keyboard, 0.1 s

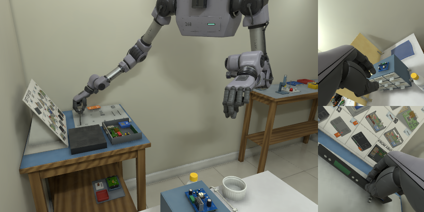R -500 533 1344, -6 100 -3, -92 -7 -39, 0, tips 15 40 124, 21 54 125, 5 53 125, -11 40 63, -27 38 57. L 240 274 682, -10 93 -36, 64 33 69, 18, tips 15 -30 124, 22 -64 126, 5 -63 125, -11 -40 66, -27 -38 60. Base. Camera 566, 0 34 94, 100 -1 0

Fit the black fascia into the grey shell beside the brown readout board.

R> r1
